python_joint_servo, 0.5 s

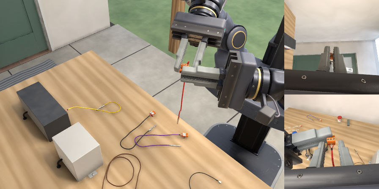R joints 23 30 75 81 105 -52 37, 608 -81 411, 84 28 -47, 31 -95 -1, 25. L joints -18 33 0 74 86 40 156, 633 -63 417, 49 -87 3, -11 -3 99, 6. Torso joints 477. Camera 1014 139 767, -55 -46 -69, -64 77 0
right.servo_j([0.397, 0.517, 1.302, 1.405, 1.832, -0.907, 0.649])
right.gripper.move(0.025)
left.servo_j([-0.310, 0.573, -0.003, 1.286, 1.493, 0.697, 2.722])
left.gripper.move(0.006)
torso.move(0.477)

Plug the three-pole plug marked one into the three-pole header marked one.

right.servo_j([0.398, 0.519, 1.305, 1.400, 1.840, -0.911, 0.647])
right.gripper.move(0.000)
left.servo_j([-0.309, 0.574, -0.003, 1.286, 1.494, 0.697, 2.721])
left.gripper.move(0.000)
